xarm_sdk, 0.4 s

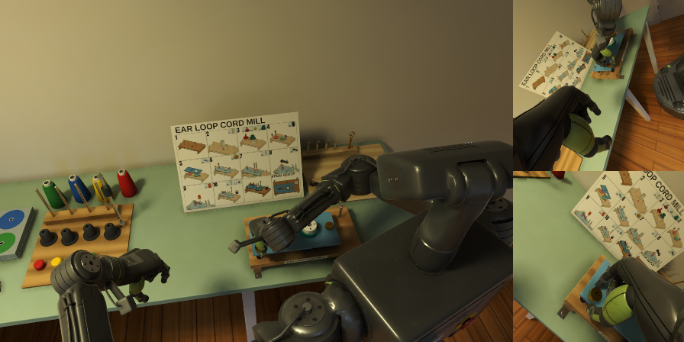R 387 134 859, 0 0 -100, 98 -17 0, 18, tips 14 24 124, 15 70 125, 6 44 71, -10 40 63, -21 38 57. L 332 432 996, -1 -1 -100, -40 92 0, 25, tips 15 -19 125, 15 -74 125, 7 -44 74, -10 -41 66, -21 -39 60. Base. Camera -144 405 1770, 63 -32 -71, -48 -88 -3
right.set_servo_cartesian([386.9, 134.5, 858.5, -179.9, 0.0, 80.0])
right.set_gripper_position(163)
right.move_thumb(14.4, 23.6, 123.8)
right.move_index(15.1, 70.1, 125.2)
right.move_middle(6.2, 44.0, 71.4)
right.move_ring(-10.1, 40.4, 62.9)
right.move_little(-21.1, 38.0, 57.3)
left.set_servo_cartesian([331.6, 432.2, 995.8, -179.9, -0.6, -156.3])
left.set_gripper_position(223)
left.move_thumb(15.1, -18.9, 124.5)
left.move_index(15.2, -74.1, 125.2)
left.move_middle(6.6, -44.0, 74.2)
left.move_ring(-10.0, -40.5, 65.9)
left.move_little(-21.1, -39.2, 59.8)
base.move(0.0, 0.0, 0.0)

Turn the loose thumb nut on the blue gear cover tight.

right.set_servo_cartesian([387.6, 133.6, 868.4, -180.1, -0.3, 114.2])
right.set_gripper_position(161)
right.move_thumb(14.5, 23.5, 123.8)
right.move_index(14.9, 69.7, 125.0)
right.move_middle(6.0, 43.8, 73.7)
right.move_ring(-10.1, 40.4, 66.1)
right.move_little(-21.2, 39.2, 58.9)
left.set_servo_cartesian([331.6, 431.9, 996.0, -179.9, -0.6, -156.3])
left.set_gripper_position(218)
left.move_thumb(15.4, -19.3, 124.2)
left.move_index(15.2, -74.1, 125.1)
left.move_middle(6.6, -44.0, 74.3)
left.move_ring(-10.1, -40.4, 65.1)
left.move_little(-21.6, -39.1, 59.4)
base.move(0.0, -0.1, 0.0)
